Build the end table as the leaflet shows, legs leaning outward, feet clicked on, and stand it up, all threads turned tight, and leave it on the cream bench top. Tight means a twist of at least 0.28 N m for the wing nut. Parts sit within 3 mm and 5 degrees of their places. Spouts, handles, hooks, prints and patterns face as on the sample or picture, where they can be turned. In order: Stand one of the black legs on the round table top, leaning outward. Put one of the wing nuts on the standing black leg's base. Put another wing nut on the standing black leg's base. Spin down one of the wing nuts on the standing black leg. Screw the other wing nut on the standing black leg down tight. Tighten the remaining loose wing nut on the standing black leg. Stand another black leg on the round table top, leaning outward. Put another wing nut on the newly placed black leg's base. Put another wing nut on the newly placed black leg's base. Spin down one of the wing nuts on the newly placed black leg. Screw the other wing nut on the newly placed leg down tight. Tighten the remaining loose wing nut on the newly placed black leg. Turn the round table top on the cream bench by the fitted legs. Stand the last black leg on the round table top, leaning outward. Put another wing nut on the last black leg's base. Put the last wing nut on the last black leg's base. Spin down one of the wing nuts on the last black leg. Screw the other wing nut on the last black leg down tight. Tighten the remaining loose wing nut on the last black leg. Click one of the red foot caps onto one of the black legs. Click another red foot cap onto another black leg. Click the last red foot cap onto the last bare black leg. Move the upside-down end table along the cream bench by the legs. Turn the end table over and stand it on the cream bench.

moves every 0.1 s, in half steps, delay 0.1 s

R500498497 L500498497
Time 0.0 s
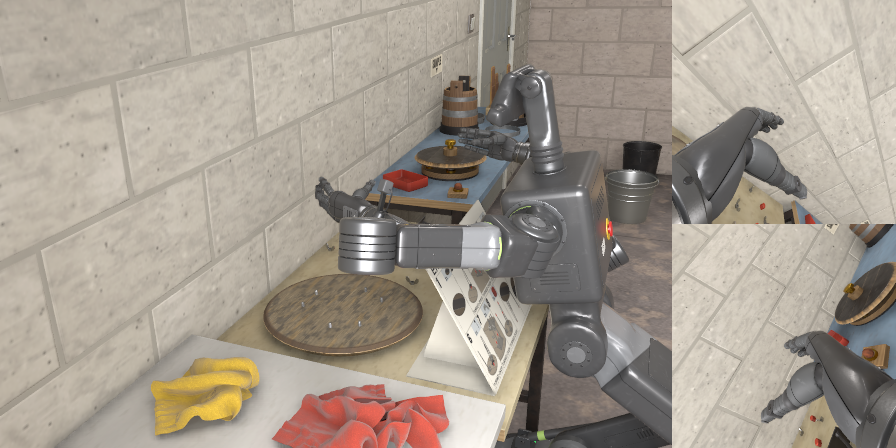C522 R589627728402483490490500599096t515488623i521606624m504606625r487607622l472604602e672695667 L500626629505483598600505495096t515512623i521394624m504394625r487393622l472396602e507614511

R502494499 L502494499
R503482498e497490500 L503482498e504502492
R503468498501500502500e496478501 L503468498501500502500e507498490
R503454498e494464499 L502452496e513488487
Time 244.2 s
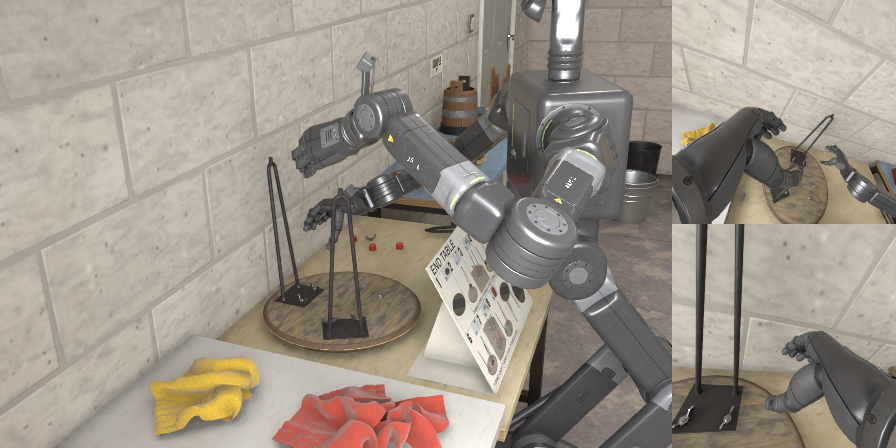C522 R483668653456590495431470565074t516503625i521590626m504593626r488593622l472595607e574633698 L493587555509557582599492494071t515495624i521409626m504409626r487408622l473406608e560594461

R533466478533450478500t499499500i500502500m500501500r500497500l500498501 L505606528t500501500
R535466476536446480500t500508500i500497500m500500499l500498501 L505614519
R532464475536446480500t500499500i500500499m500498500l500499500e490450532 L505618517
R529464476536446482500t500503500i500499500m500498500l500499500e487450527 L504616515
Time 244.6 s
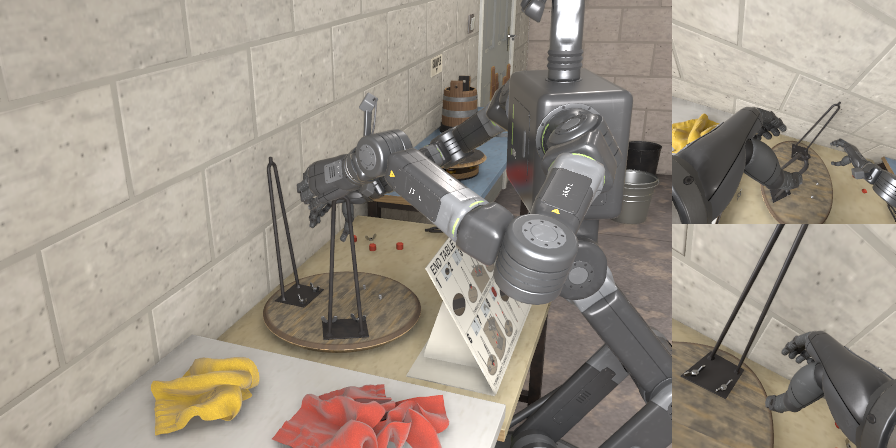C522 R490662649469595504410469530069t515506625i521589626m504592625r488590622l472592608e573625704 L494609559510557582599491494071t515496624i521410626m504410626r487409622l473408608e564602461

R525464477535444484500t501516499i500491500m500494500e487454522 L502616516
R520466476536444488500t500501500i500497500m500499500e488458518 L503610518
R514466475537444490500t500494500i500502500 L504598524
R508466475536442494500 L506578529
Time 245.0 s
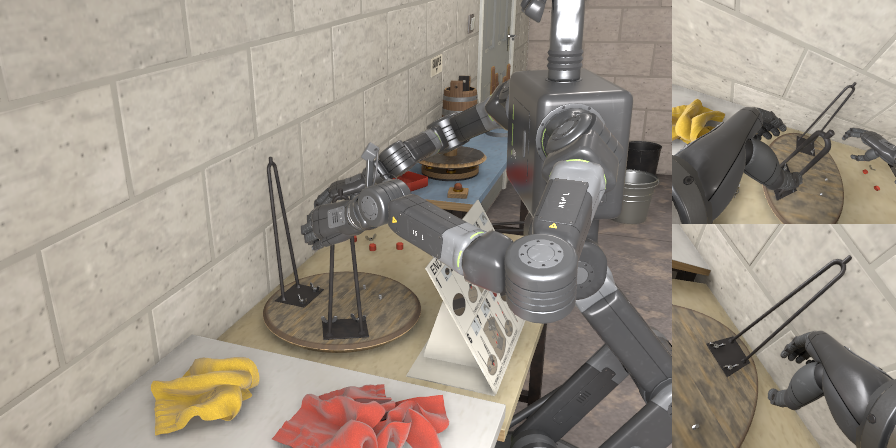C522 R494654644473595519404476484067t515507625i521588626m504589625r488590622l473588609e570617708 L495632563510557582599491494071t515496624i521410626m504410626r487410622l473408608e566609462

R502468477535442499500t500495499 L505554534
R496468478536442503500 L504532530
R489468476535442505500 L503514518
R482466478536444509500
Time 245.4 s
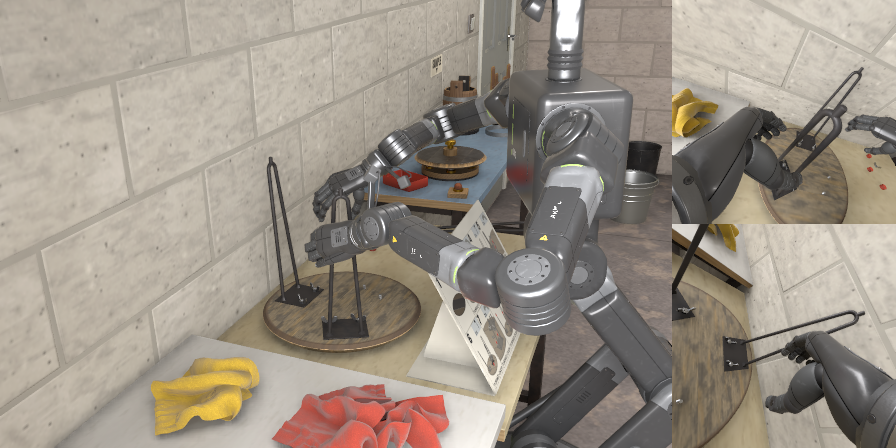C522 R492648640463589528419484444071t515504624i521589626m504590625r488590622l473588609e568611709 L495638568509557582599492494071t515496624i521410626m504410626r487410622l473408608e564615466

R475468478535444513500
R471468479536444517500
R466470480534446520500
R460470482534446524500
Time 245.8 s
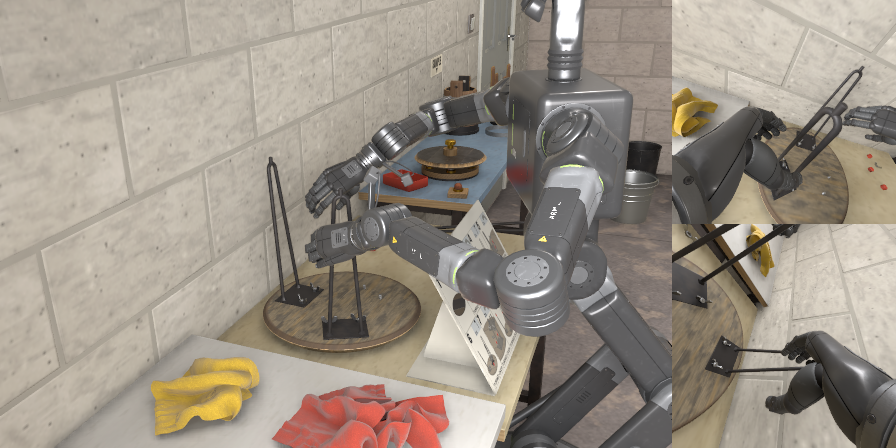C522 R485642636443576530446493416071t515504624i521589626m504590625r488590622l473588609e565606710 L495638568509557582599491494071t515496624i521410626m504410626r487410622l473408608e564615466

R457470481534446524500
R454474484532450525500e481468499
R449482487529454523500
R446496494522464519500
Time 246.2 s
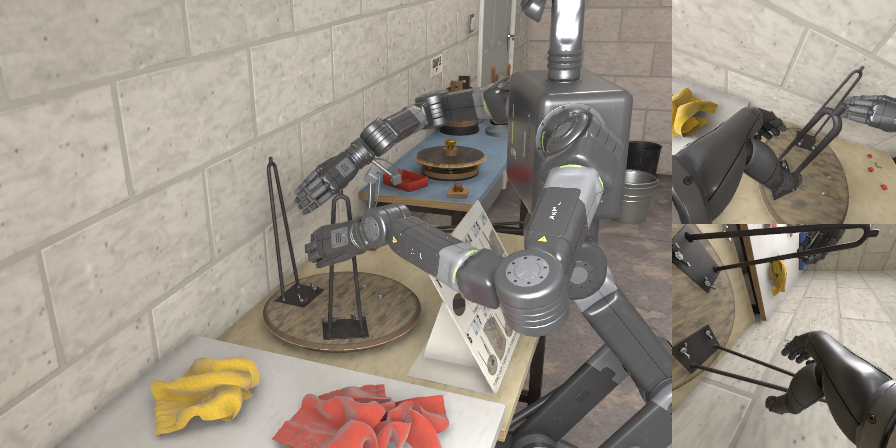C522 R475638633423560523475505403071t515504624i521589626m504590625r488590622l473588609e561600709 L495638568509557582599491494071t515496624i521410626m504410626r487410622l473408608e564615466

R451508501513476511500
R464514504
R480508503502496501500
hold
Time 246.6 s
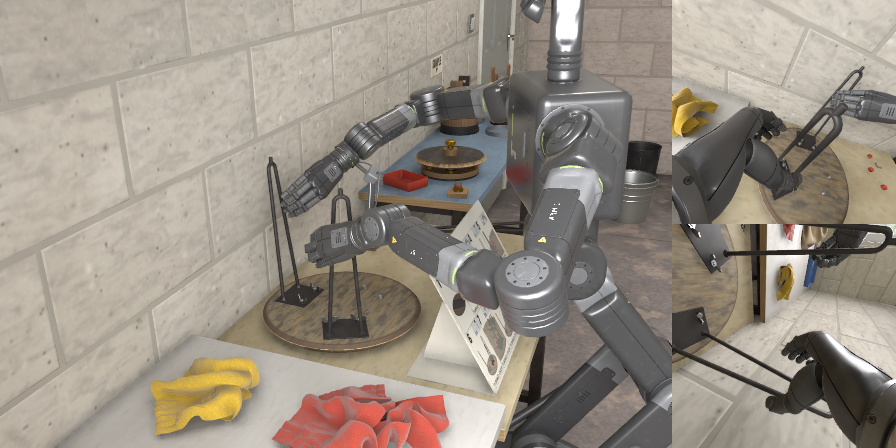C522 R468640633420557519483509402071t515504624i521589626m504590625r488590622l473588609e558599707 L495638568509557582599491494071t515496624i521410626m504410626r487410622l473408608e564615466

hold
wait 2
R492504502 L501506512
R480512503 L502512522
R469522507 L505522534
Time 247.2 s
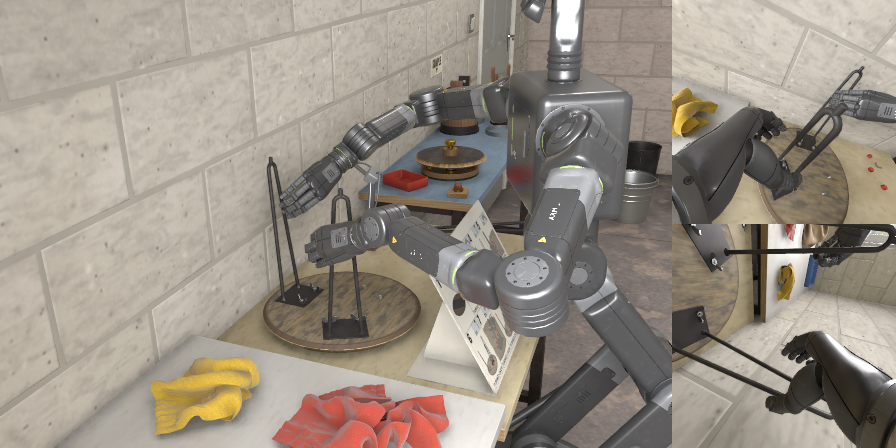C522 R467640633420556519483509402071t515504624i521589626m504590625r488590622l473588609e558599707 L495639569510557582599491494071t515496624i521410626m504410626r487410622l473408608e563617467

R463526508 L507526540e486526525
R465524508 L507526540
R469520507t500504500i500499500m500497500r500498500l499500500 L506522536t500497500i500502500m500503500r500503500l500503501
R477516506t500510500i500493500m500492500r500493500l500494500 L505516528t500491500i500508500m500508500r500508500l500508501
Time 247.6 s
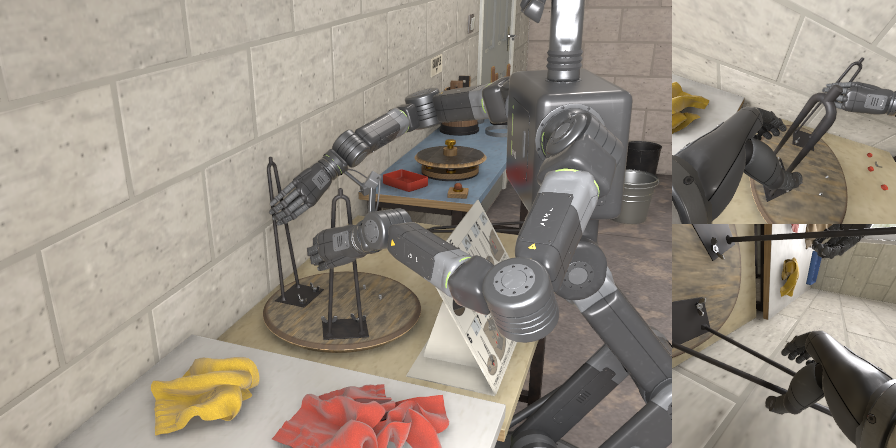C522 R460645635420557519483509402071t515504624i521589626m504590625r488590622l473588609e554600704 L496643576510557582599491494070t515496624i521410626m504411626r487410622l473408608e561622472

R485510504501500502500t500513500i500490500m500488500r499489500l500491500 L505512519t500488500i500511500m500512500r500512500l500512501
R492504502t500512500i500489500m500488500r499489500 Lt500488500i500511500m500512500r500512500l500511500
Rt500511500i500489500m500488500r500488500l500492499 L503502503t500490500i500512500m500513500r500512500l500510499
Rt500509500i500501500m500488500r500488500l500491499 Lt500490500i500512500m500513500r500499500l500510500
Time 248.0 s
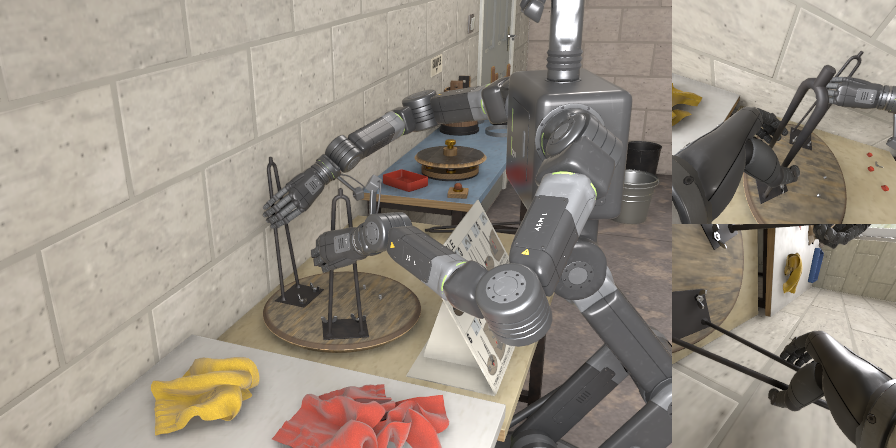C522 R457647635419556519483509402043t515519624i521579626m504574625r487576622l473577610e553601703 L496646580509557582600492495042t515483624i521425626m504426626r487420622l473424609e560624473

Rt500497500m500488500r500487500l500490500 Lt500503500i500513500m500513500l500511500
Rt500499500i500497499m500497500r500493500l500495500 Lt500501500i500510500r500501499l500509500
Rt501515497i500486498m500498498r500500499l499500500 Lt501485497i500505498m500503497l500503500
Rt503532491i500480497m500494496l500502500 Lt503464490i499514494m500509495r500504500l500504500
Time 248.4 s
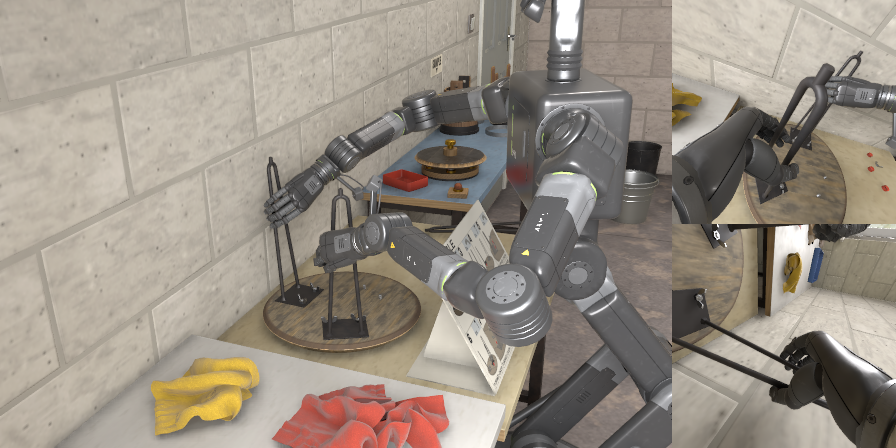C522 R457647635419556519483509402040t515519624i521579625m504568626r487565622l473568609e553601703 L496646580509557582599492494032t515484625i521438626m504435627r487419621l473435609e560624474

Rt504541484i500474494m501489495r500503500 Lt504455483i499518492m500512494r500506499
Rt504536486 Lt504461485m501513495r501509499
Ri499469492m501488496r500499500l500498500 Lt504464486i500513495
Rt502529489 Lt504466487i500511496r501510499
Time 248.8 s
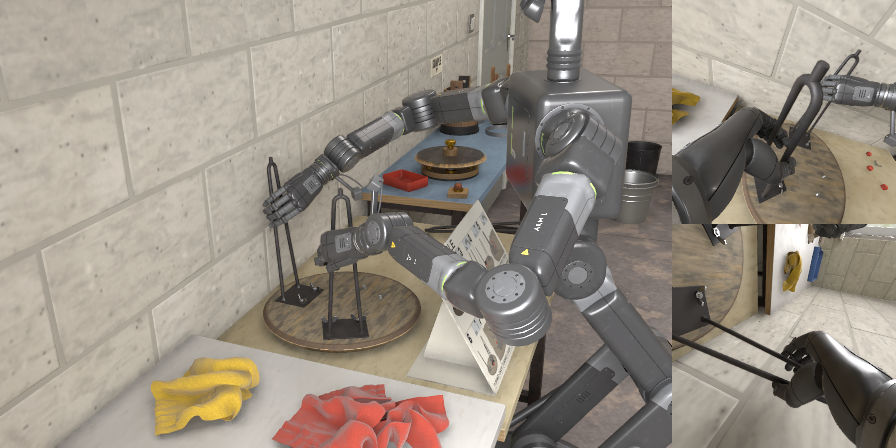C522 R456647637419556519482508402027t517530621i521580626m504565624r487568622l473570609e553601703 L497646581510557582599492494017t515473622i520444622m505438624r488417621l473438609e560625474

R510498491
Li499510497m499509497
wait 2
R508494498502502499500 L486494495499500498500
R504490507502504499500 L478490502499504498500
R500486521502510499500t501528489i501468491m500491496 L463486508500508500500
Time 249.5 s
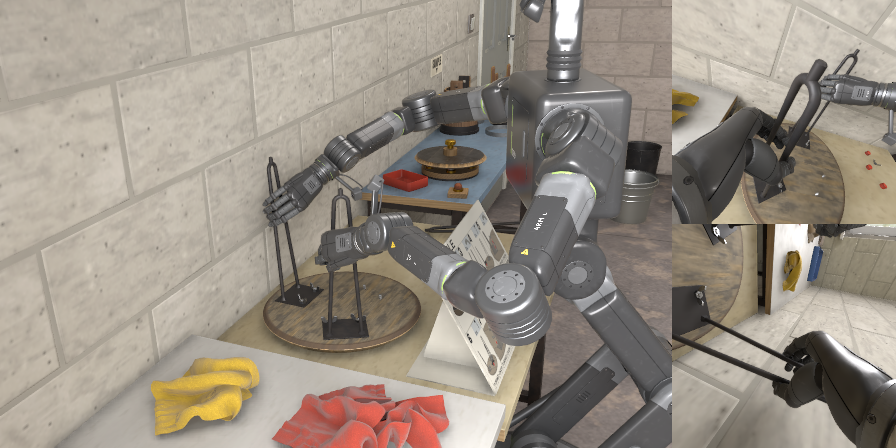C522 R456647637420556520481508402024t517533621i519579625m504564624r487567621l472568609e554601703 L496646581511557582599492492009t515469621i520447621m504443623r488422621l473438609e559624474

R493484535502514499500 L452486515500512500500i500507497m500504498r500509498
R494488545502518499500t499521491i501470491m500493498r500497500l500498500 L444488524500516500500t502480492i500508497r499504500
R493490558502522499500t500517493m500496500r500496500l500496500 L442490532500522500500t502481493i499514495m500505500r500503500l500505500
R501494556500524500500t500513496i500474492m500496500r500495500l500495500 L443492534500524500500i499516494r500502501l500506500
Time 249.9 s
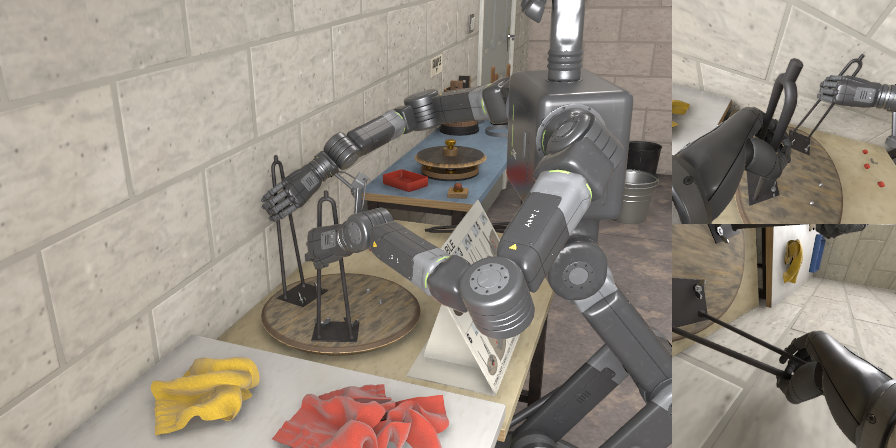C522 R455646645422556528472508404000t516546616i521565623m504554621r487564621l472566609e556601705 L488645585519556580598491483000t516457618i520447622m504448621r488430620l473440609e551621479

R509494549502526499500t500512497i499477493m500497500r500495500l500495500 L448492531498524501500r500503500
R517496541502526499500i499479493m500496499r500496500l500496500 L455492525498524501500t503480491i502516493m501502499r500503500
R524496535504526499500t501514495i500478493m500496499r500497500l500497500 L462492521498524501500t503479490i502517492m501503498r500503500
R532496526502526499500 L469492515498524501500t503479491m500502499
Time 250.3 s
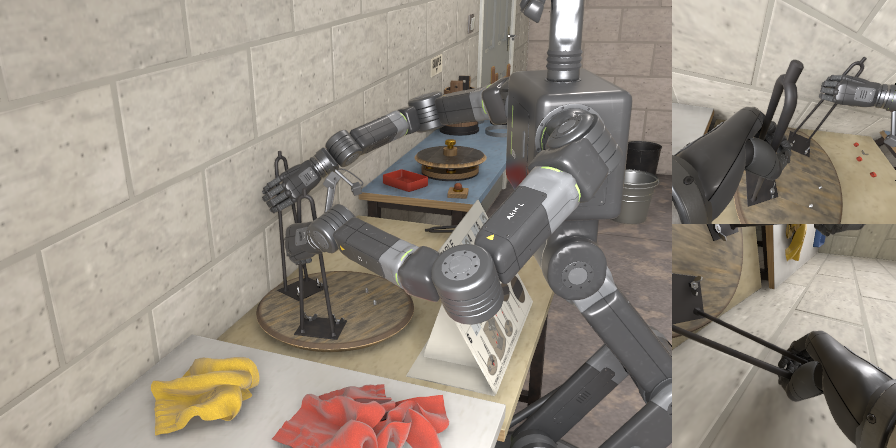C522 R456645653427557538459507409000t515547618i520562623m504552621r487559621l472561609e559604707 L480645589530556577595491469000t515458619i519448622m505451621r488432621l473444609e543621488

R540496518502526499500 L476492511496524501500
R550500509504524499500 L483492505496524501500i498515493r500504499
R556500501505524496500 L487492499498524501500
R564502491505524496500t500515493m501498499r500499500l501498500 L494492493499524502500t502480491i498513494m500502499
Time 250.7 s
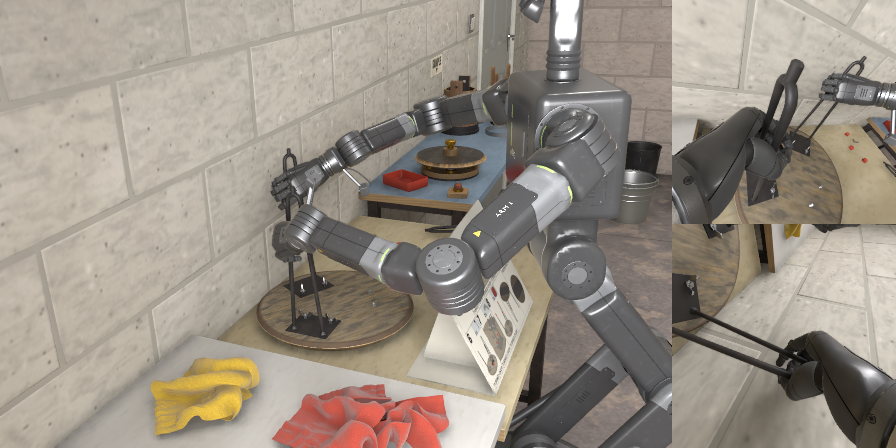C522 R463645658434556550443506418000t516547618i524563623m504550621r487558621l472560609e563606708 L477645590544556571588491453000t516458619i523450622m504451621r488433621l473444609e539621495

R566504484505524496500t500514494l500499500e501510498 L501494487499522502500
R565506478505520496500 L504496484499520502500
R558510476505518495500i496476490l501498499 L505500482498516501500t501481492i494506497m501503498r500504499
R545512475505512495500 L503504482499512502500
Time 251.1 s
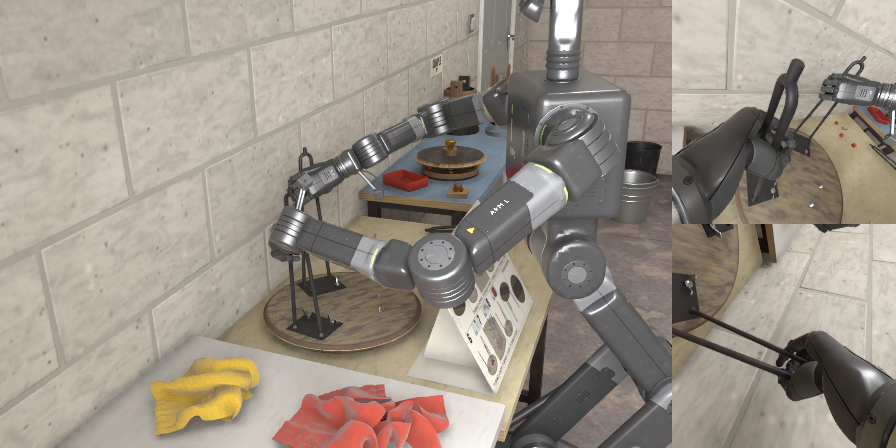C522 R474645658441556558433505426000t515546618i522562623m505550621r487557621l472559609e565608709 L478645589552556564581491441000t516457619i525450622m504452620r488434620l473444609e537621498

R534512474505510495500 L503506482498508501500i495512495
R523510477 Lt501483493i497516493
Rt505522488i501484495
L500506485500498500500i496510496r500505498
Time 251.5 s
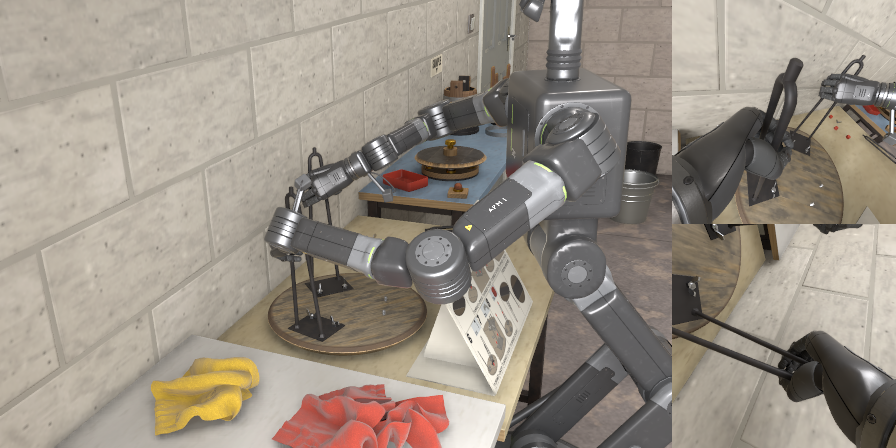C522 R477646657443556560430506428000t514546618i519560622m505550621r487557621l473557608e565609709 L479645588555557561578491438000t516457619i523449622m505452620r488433620l473444609e536621499

hold
Rt504519490l499500500
R501496496500500500500 L498506486
Lt501483494i500512495m500503498r500503499
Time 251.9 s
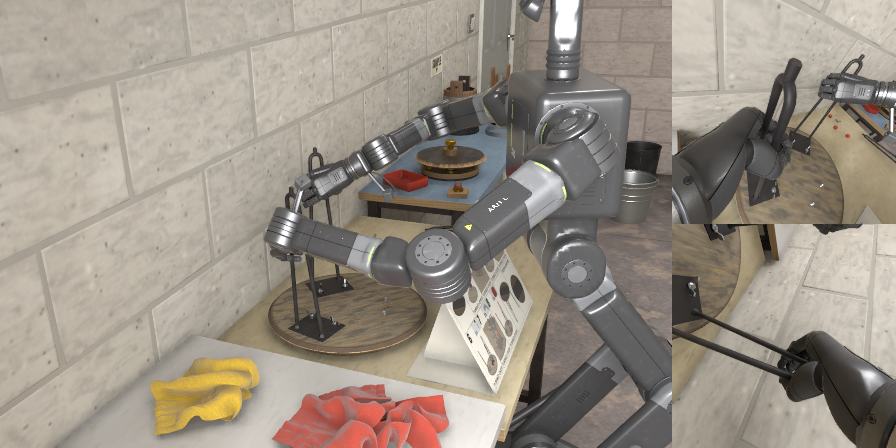C522 R477646657443557559431505428000t516549616i521561623m505551621r487557621l473557608e565609709 L479645588555557561578492437000t516457619i520447623m505452620r488434620l473444609e536621499

hold
Rt502515493i499482494l501499500
R501498498500500500500
Lt501483493m500504497
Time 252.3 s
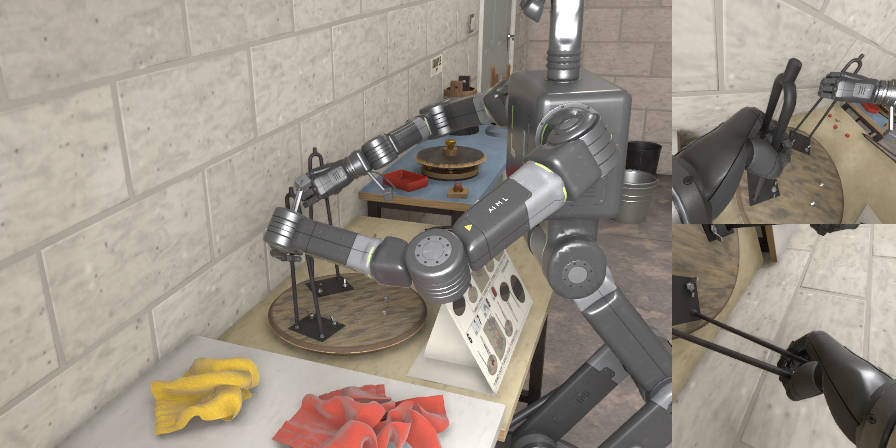C522 R476645657442557558432505427000t517551615i521561623m505551621r487557621l473557609e566608709 L479645588555557561577492437000t516458619i520447623m505452620r488434620l473444609e536620500

hold
Rt501514494
Lt500484494i500511495
R504502491504504499500t501507497i500490497m500499500
R509508481507506496500t500500499i500499500m500500499l500499500
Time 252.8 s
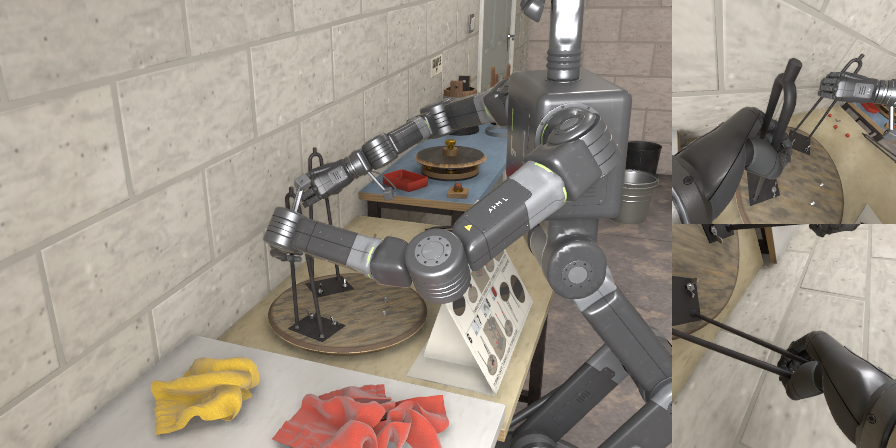C522 R477645657442557558432505427000t517551616i521562623m505551621r487557621l473557609e566608710 L479645588555557561578492437000t516458619i522448622m505453619r488433620l473444609e536620500

R512512476507506496500t500499500i500501500m500501500r500501500l500501500 Li498513495
R512510476505504496500m500502500r500502500l500502500 Li498514494m500504497r500505499
R511508478t501500500i500501500m500504501r500503500l500503500
Rt501498501i500501500m500506501r500504500l500504500 Li500510496
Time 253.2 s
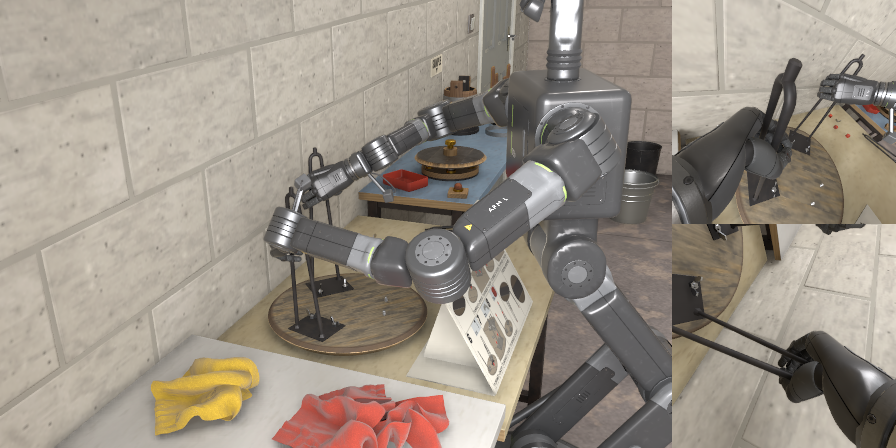C522 R477646657444557561430508429000t516547616i520566624m505551621r487559621l473559609e565609708 L479645588555557561578492438000t516458619i520448622m505453619r488434620l473444609e536621499

Rt500483506i501510501m500514503r500510500l500510501
Rt501471506i501518501m500520503r500515500l499517501
Rt502464504i501526500m499523503r500518500l499518501
Rt502462500i500520500m499519502r500520500l500518500
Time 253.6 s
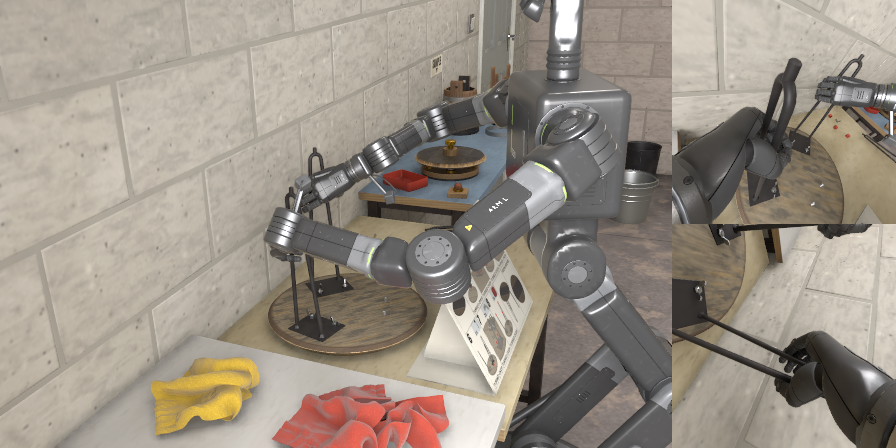C522 R478647655444557561431508429048t516517624i521585625m505573625r487575622l472577610e564610707 L479645588555557561578492437000t516458619i520447622m506453619r488434620l473444609e536621500

Rt500483500m500517500r500516500l501513499
Rt499498500i500501500m500511500 Lm499505497r500506498
Rt499506501i500497501l500505498
Ri500496500 Li500512496
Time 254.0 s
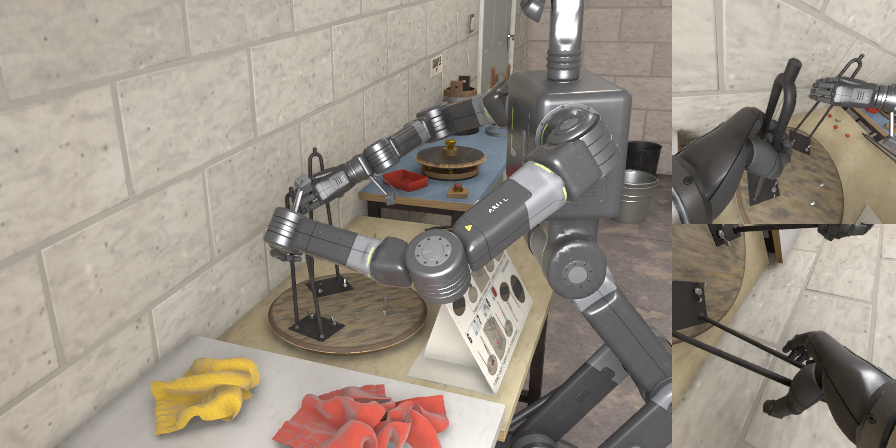C522 R478647655444556561430508429076t515501624i521594625m504590625r487591622l473590609e564610707 L479645588555557561577492437000t515458619i520447622m504453619r488434619l473444609e536621500

Ri500496500 Lt501484494i500515494
Li500514494m501505497
Li499509497
hold
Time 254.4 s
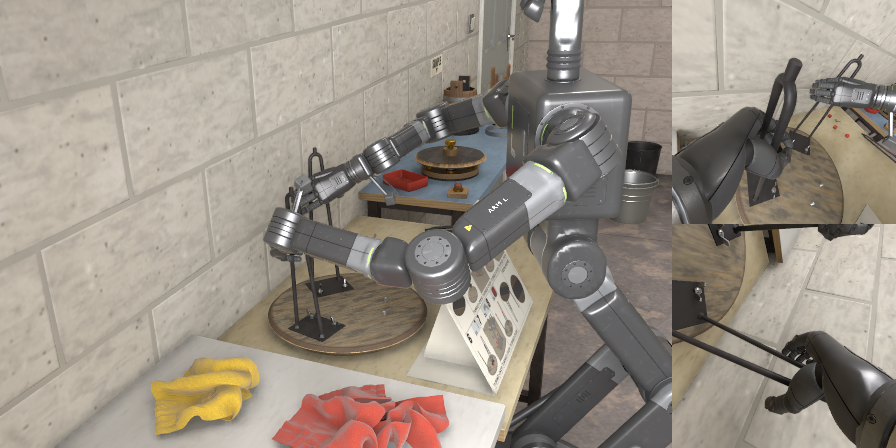C522 R478647655444556561430508429073t515503624i521590625m504591625r487591622l473589609e564610707 L479645588555557561577493437000t516458619i522447623m503454618r488435619l473444609e536621500

Li498511496m501505497
hold
R503496495 Li498513494
Li497510495m502505496r501506498
hold
Li499513494
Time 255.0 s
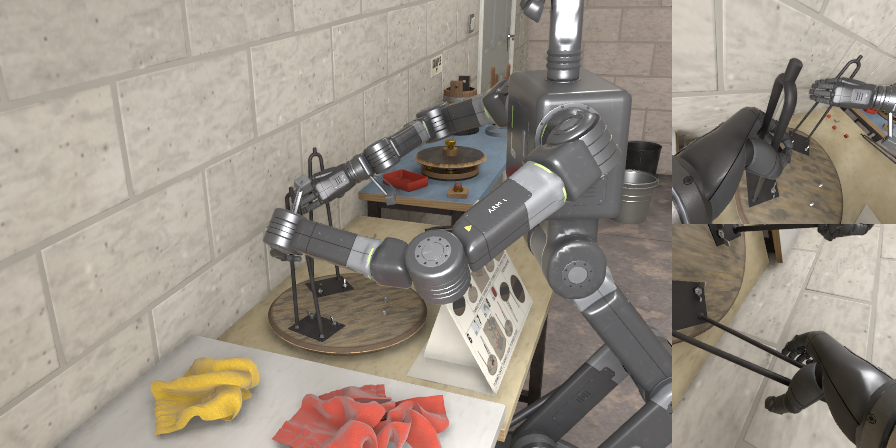C522 R478647655444556561430508429073t515503624i521590625m504591625r487591622l473589609e564610707 L479645588555556561577493437000t516458619i521448622m504454617r488435619l473444609e536621500

Li500515493r501505498
hold
Li499513495m501504498
Li500511496r500504499
R505494495
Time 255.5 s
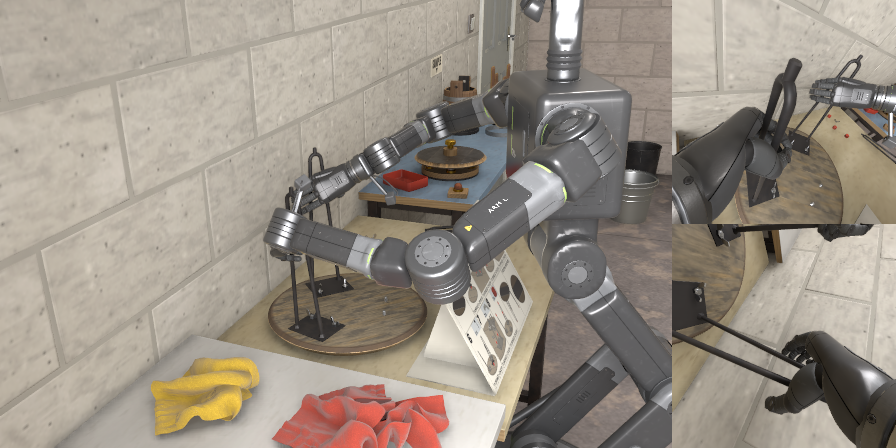C522 R478647655444556561430508429073t515503624i521590625m504591625r487591622l473589609e564610707 L479645588555557561577492437000t516458620i523449622m504454617r488435618l473444609e536621500

R512490491
R519482485 Li499510496
R525476479
R531468469
